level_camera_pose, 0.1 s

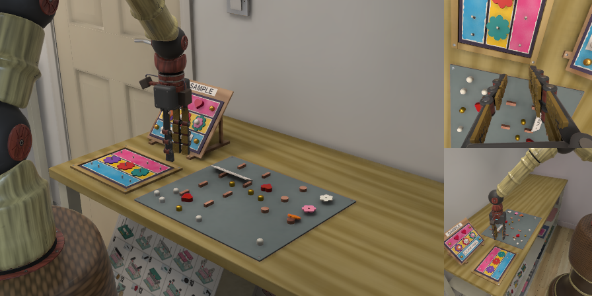R -136 645 1520, -1 100 1, 49 0 87, 40. Base. Camera 716, -1 39 92, 100 3 0
R466661630499600501549500587040 B500500500

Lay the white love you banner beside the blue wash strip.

R480661628500600500556500583040
